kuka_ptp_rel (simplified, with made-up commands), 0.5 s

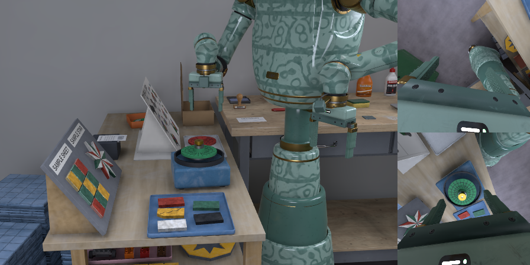R joints 23 14 -39 111 133 164 111, 351 -108 253, 0 0 -100, -68 74 0, 90. L joints 15 76 -47 121 85 -85 68, 280 373 221, 0 0 -100, 0 -100 0, 110. Torso joints 564. Base. Camera 1246 1110 622, -55 -78 -29, -81 58 -1

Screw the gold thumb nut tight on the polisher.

END
